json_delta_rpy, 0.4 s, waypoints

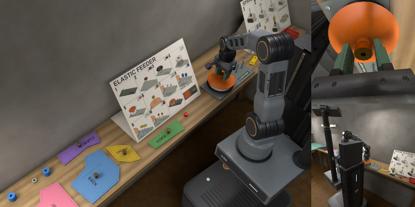R -73 -351 887, 0 1 -100, 5 -100 -1, 40. Base. Camera 826 333 1906, -39 -53 -75, -81 58 0

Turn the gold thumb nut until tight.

{"arm": {"position": {"x": 0.2, "y": -0.2, "z": 0.2}, "rotation": {"roll": 0.0, "pitch": -0.1, "yaw": 5.0}, "grip": 0.00}, "base": {"forward": -0.3, "left": 0.0, "turn_left": 0.0}}
